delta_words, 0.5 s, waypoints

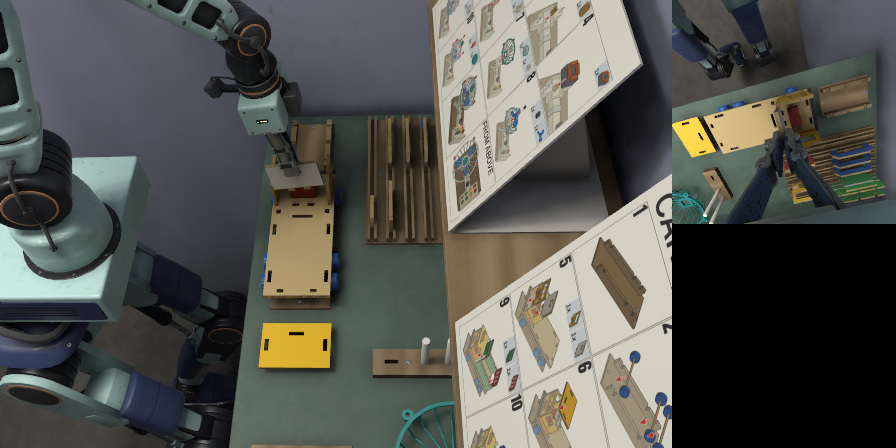R -138 865 730, 12 99 -2, 4 1 100, 5. Base. Camera 1024, -6 82 57, 100 7 0

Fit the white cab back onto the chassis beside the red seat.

R right 2 down 4 tipleft 2 close 1 B500500500
